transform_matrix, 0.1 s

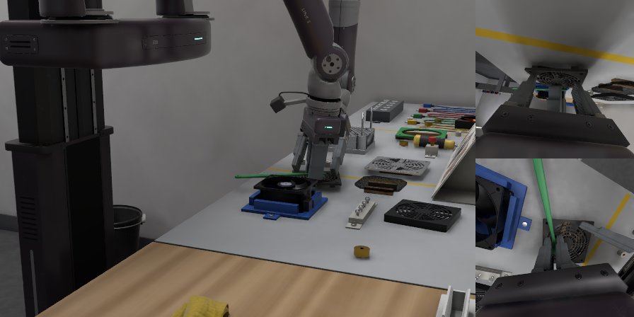R 394 93 853, -12 7 -99, -53 84 12, 11. L 384 135 854, -1 -71 -70, 100 -2 0, 71. Base. Camera 722 -1063 1163, -38 89 -23, 92 39 0
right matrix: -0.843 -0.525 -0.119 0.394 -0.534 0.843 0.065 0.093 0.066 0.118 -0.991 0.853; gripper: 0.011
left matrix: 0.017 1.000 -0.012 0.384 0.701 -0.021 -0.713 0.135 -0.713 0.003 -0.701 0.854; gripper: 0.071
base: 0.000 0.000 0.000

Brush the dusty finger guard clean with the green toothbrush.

right matrix: -0.843 -0.524 -0.117 0.374 -0.533 0.843 0.067 0.079 0.063 0.119 -0.991 0.851; gripper: 0.000
left matrix: 0.020 1.000 -0.008 0.384 0.710 -0.020 -0.704 0.134 -0.704 0.008 -0.710 0.846
